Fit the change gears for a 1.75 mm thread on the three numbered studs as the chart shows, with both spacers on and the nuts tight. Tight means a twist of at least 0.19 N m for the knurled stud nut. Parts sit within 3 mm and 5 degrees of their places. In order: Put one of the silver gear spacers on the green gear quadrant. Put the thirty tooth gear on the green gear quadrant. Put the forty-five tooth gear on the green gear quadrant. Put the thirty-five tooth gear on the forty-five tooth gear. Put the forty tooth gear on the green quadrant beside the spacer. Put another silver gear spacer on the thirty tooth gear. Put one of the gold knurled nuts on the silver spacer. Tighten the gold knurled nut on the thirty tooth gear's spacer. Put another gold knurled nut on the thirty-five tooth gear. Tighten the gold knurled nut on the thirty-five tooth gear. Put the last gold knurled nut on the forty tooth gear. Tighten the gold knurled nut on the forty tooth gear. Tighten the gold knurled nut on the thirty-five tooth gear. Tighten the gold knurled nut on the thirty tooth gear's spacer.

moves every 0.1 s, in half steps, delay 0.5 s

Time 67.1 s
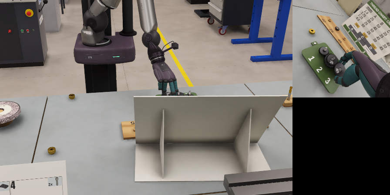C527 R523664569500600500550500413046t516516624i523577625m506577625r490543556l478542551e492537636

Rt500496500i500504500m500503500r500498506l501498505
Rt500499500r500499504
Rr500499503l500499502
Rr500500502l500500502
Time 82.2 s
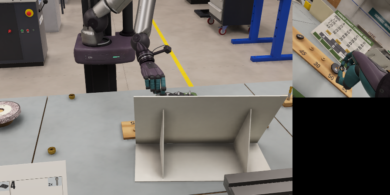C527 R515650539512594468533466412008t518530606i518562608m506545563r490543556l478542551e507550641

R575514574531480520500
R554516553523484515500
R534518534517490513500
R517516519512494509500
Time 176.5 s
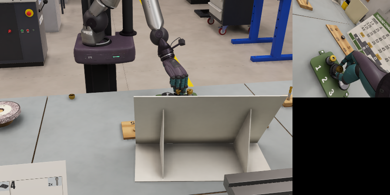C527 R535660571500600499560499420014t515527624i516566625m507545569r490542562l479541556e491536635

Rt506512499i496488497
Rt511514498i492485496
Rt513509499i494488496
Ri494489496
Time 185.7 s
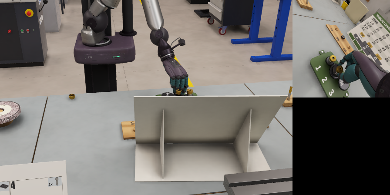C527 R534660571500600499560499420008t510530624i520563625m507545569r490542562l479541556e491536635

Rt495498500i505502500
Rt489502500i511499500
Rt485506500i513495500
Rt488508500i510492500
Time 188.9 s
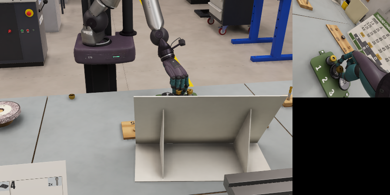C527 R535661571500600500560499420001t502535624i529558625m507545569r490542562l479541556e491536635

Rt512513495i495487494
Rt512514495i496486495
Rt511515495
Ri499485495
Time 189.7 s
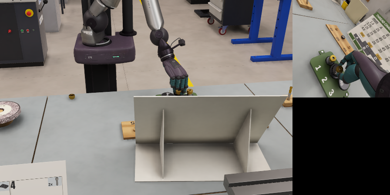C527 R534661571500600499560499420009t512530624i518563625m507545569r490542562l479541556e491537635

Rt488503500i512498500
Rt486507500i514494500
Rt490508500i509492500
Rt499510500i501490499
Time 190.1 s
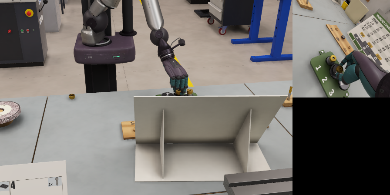C527 R535661571500600499560499420014t515527624i515566625m507545569r490542562l479541556e491536635

Rt507513499i494487497
Rt512515497i492485495
Rt513509499i494489496
Ri494489496
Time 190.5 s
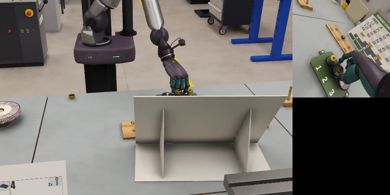C527 R535661571500600500560499420010t502529624i529564625m507545569r490542562l479541556e491536635

Rt513508498
Rt513510497i494488495
Rt513511496i494488494
Rt513512495i494487494
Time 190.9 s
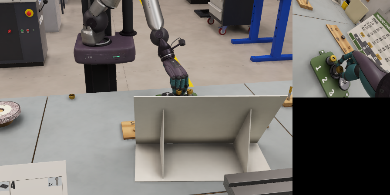C527 R535661571500600500560499420001t502536624i528558625m507545569r490542562l479541556e491536635

Rt513513495i495486494
Rt511515495i496486495
Rt510516495
Rt503499500i497501500
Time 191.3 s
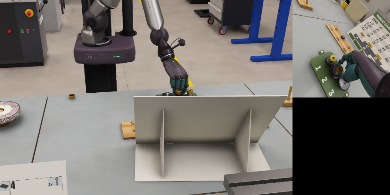C527 R535661570500600499560499420005t506533624i525560626m507545569r490542562l479541556e491536635

Rt502496500i499504500
Rt500495500i500505500
Rt496497500i504503500
Rt490501500i510499500
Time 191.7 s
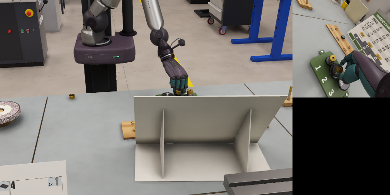C527 R534661570500600499560499420009t513530624i517563625m507545569r490542562l479541556e491537635

Rt486505500i514495500
Rt487507500i512493500
Rt495509499i505492499
Rt505512499i497489498
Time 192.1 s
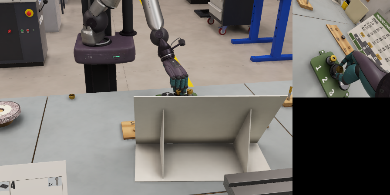C527 R535661571500600499560499420015t515526624i515567625m507545569r490542562l479541556e491537635

Rt511515498i492485496
Rt513509499i493488496
hold
Rt513509498i495489495
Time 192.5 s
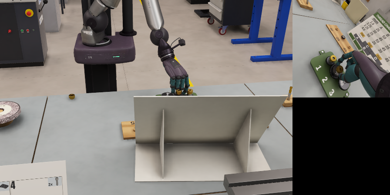C527 R535661571500600500560499420009t500530624i530562625m507545569r490542562l479541556e491536635

Rt513510497i494489494
Ri494488494
Rt513512496i494487495
Rt512513496i494487495
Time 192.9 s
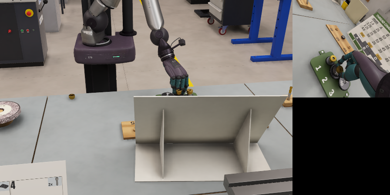C527 R535660571500600499560499420002t503535624i527558625m507545569r490542562l479541556e491536635

Rt513514495i495486495
hold
Rt504499500i497500500
Rt502497500i498503500
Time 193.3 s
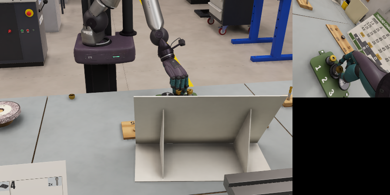C527 R534661571500600500560499420006t506532624i524561625m507545569r490542562l479541556e491536635

Rt502495499i499505499
Rt499497499i502503499
Rt493499500i508501500
Rt487504500i512497500
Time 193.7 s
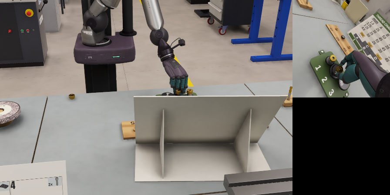C527 R534661571500600499560499420009t513530624i517563625m507545569r490542562l479541556e491536635

Rt486507500i513493500
Rt492508500i508492500
Rt501510500i500490499
Rt509514499i494487497
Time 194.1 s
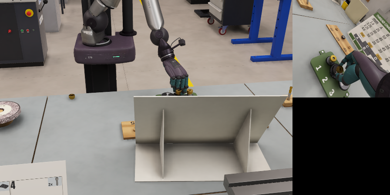C527 R535661571500600500560499420016t514525624i517567625m507545569r490542562l479541556e491537635

Rt512514498i492485495
Rt513509499i494489496
Rt512509498i494489495
Rt513509497i494489495
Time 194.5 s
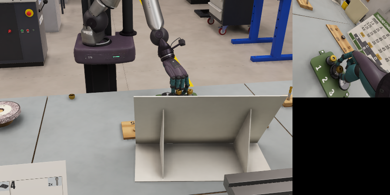C527 R535661571500600500560499420006t500532624i531560625m507545569r490542562l479541556e491536635

R498500502i493489495
Rt513512496
Rt512513495i494487494
Rt512514495i495486494
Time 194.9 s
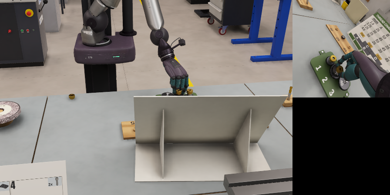C527 R535660571500600499560499420002t504534624i527559625m507545569r490542562l479541556e491536635

Rt511515495
Ri499485495
Rt502499500i499502500
Rt501496499i500505500
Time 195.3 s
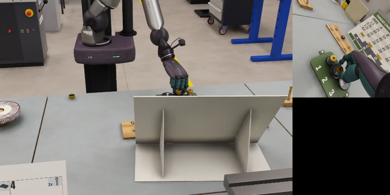C527 R535661571500600499560499420007t508531624i522561625m507545569r490542562l479541556e491537635

Rt500496500
Rt495498500i505502500
Rt489501500i511498500
Rt486506500i514495500
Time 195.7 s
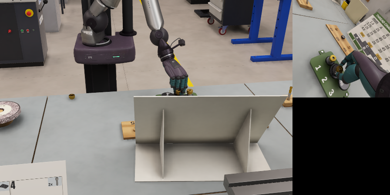C527 R534661571500600499560499420010t515529624i516563625m507545569r490542562l479541556e491537635

Rt489508500i511493500
Rt497509500i503491499
Rt506512499i496488497
Rt511515497i492485495
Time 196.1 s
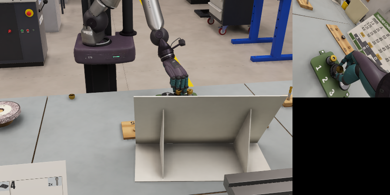C527 R535661571500600500560499420016t512525624i518567625m507545569r490542562l479541556e491537635

Rt513509498i493489496
hold
Ri494489495
Rt512510497i494489495
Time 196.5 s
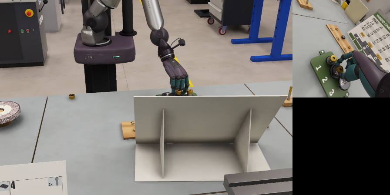C527 R535661571500600500560499420003t501534624i530559625m507545569r490542562l479541556e491537635

Rt513511497i494489495
Rt513512496i493488495
Rt513513496
Rt512515495i496486495
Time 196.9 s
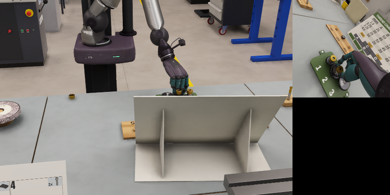C527 R535661571500600500560499420003t504534624i527559625m507545569r490542562l479541556e491537635

Ri498486495
Rt504500499i497501499
Rt502497499i498504499
Rt501496499i500505500
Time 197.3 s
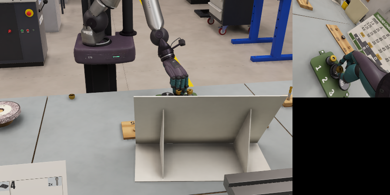C527 R535661571500600500560499420008t509530624i521562625m507545569r490542562l479541556e491537635

Rt497497500i503503500
Rt491500500i508500500
Rt486504500i513496500
Rt487507500i513493500
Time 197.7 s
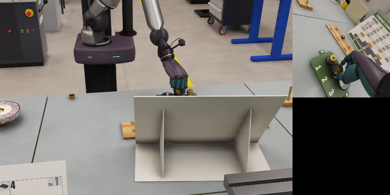C527 R534661571500600499560499420011t515528624i516564625m507545569r490542562l479541556e491537635

Rt494508500i507492500
Rt503511499i499489498
Rt510514498i493486496
Rt511514498i492486495
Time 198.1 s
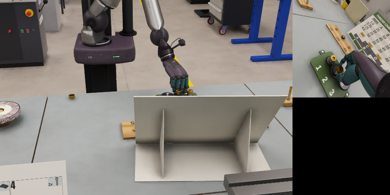C527 R535661571500600500560499420015t509525624i521567625m507545569r490542562l479541556e491537635

Rt512509499i493489496
hold
Rt513509498i494489496
Rt513510497i494489495
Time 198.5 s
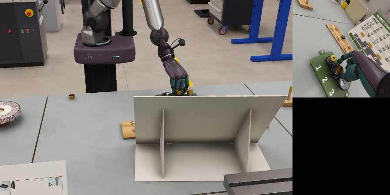C527 R535661571500600500560499420001t502535624i530558624m507545569r490542562l479541556e491537635

Rt513512496i493488495
Rt513513495i494487494
hold
Rt510516494i498486494
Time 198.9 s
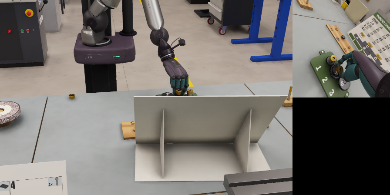C527 R535661571500600499560499420003t504534624i527559625m507545569r490542562l479541556e491537635

Ri499485495
Rt502498500i497503500
Rt501496500i499505500
Rt498496500i501505500
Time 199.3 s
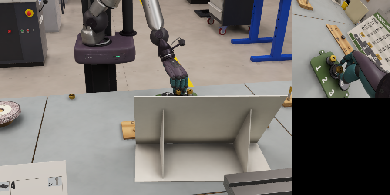C527 R535661571500600499560499420009t511530624i519562625m507545569r490542562l479541556e491537635

Rt493498500i506502500
Rt488502500i512498500
Rt486506500i514494500
Rt490508500i509492500
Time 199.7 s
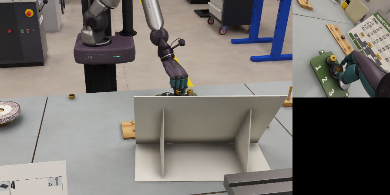C527 R534661571500600499560499420012t515528624i515564625m507545569r490542562l479541556e491537635

Rt499510499i501490498
Rt508514498i495487496
Rt512515497i492485495
Rt513509499i494489497
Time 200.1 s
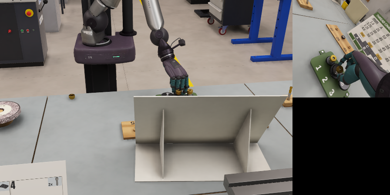C527 R535661571500600500560499420014t506526624i524566625m507545569r490542562l479541556e491537635

hold
Rt513508498i494489495
Rt512510497i493489495
Rt513511496i493488494
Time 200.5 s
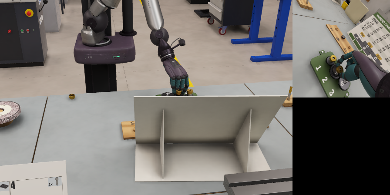C527 R535661571500600500560499420001t502536624i529558624m507545569r490542562l479541556e491537635

Ri494488494
Rt512514495i495487494
Rt511515495i496486495
hold
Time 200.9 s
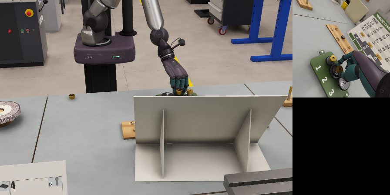C527 R535661571500600499560499420004t505533624i527559625m507545569r490542562l479541556e491536635

Rt503499499i497501500
Rt502496500i499504500
Rt501496500i500505500
R498500502t496498500i504503500
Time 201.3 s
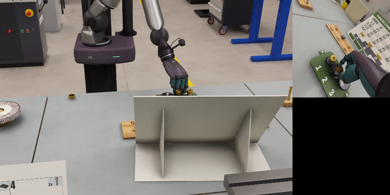C527 R535661571500600500560499420009t511530624i519563625m507545569r490542562l479541556e491537635

Rt490501500i510499500
Rt486505500i514495500
Rt487507500i512493500
Rt495509499i504491499
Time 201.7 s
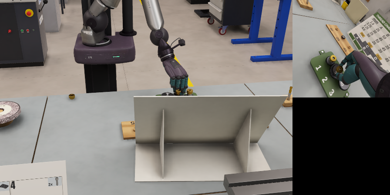C527 R535661571500600499560499420014t515526624i515566625m507545569r490542562l479541556e491537635

Rt505512499i497488498
Rt511515498i492484496
Rt513509499i492487496
hold
